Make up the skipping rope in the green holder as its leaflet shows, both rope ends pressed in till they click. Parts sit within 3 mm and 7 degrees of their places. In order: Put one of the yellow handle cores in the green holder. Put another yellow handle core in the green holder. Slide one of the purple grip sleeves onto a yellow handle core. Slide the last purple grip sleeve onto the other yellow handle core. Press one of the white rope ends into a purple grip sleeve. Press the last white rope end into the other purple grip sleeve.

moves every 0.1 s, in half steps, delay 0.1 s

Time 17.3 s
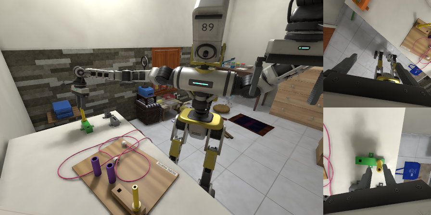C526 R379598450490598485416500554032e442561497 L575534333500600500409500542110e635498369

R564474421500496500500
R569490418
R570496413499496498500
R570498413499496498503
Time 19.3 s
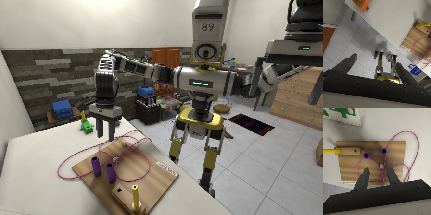C526 R452589359492598484409500541045e439527437 L575534333500600500409500542110e635498369

R568498414499496498500
R568498414498496501500
R569500416498496501500
R569500416500496500500
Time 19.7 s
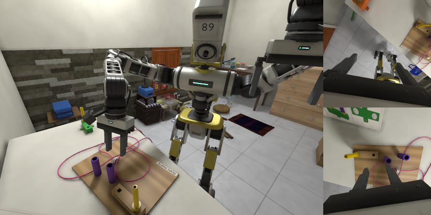C526 R467589340493599484408500539048e451525418 L575534333500600500409500542110e635498369

R566510419500496500500
R558526428498496501503
R542534448498496501500
R520536472
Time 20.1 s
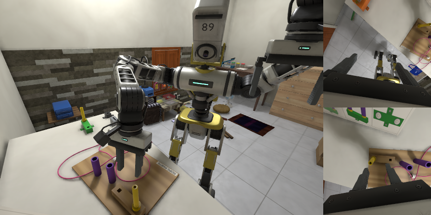C526 R481591323494599484407500536048e466530401 L575534333500600500409500542110e635498369

R505526490
R499512498498500501503
R497502499498500501503
hold
